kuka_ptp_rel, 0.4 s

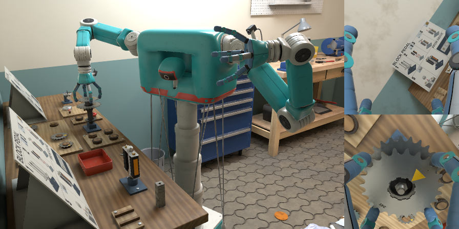R joints 45 103 -58 139 88 -70 -16, 276 -395 1023, 1 -1 -100, 39 92 -1, 97, tips 0 -56 123, 55 0 123, 0 54 123, -54 0 123. L joints 8 45 43 125 -70 75 -115, 371 367 1286, 63 -78 -7, -78 -62 -5, 126, tips 0 73 123, 73 0 123, 0 -73 123, -73 0 123. Torso joints 541. Base. Camera 1057 740 1397, -74 -58 -34, -61 79 -2

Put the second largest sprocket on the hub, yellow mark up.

R: PTP_REL {A1 -0.37, A2 -0.67, A3 -0.30, A4 -0.19, A5 -1.07, A6 -0.17, A7 0.43}
R: GRIP(82.0)
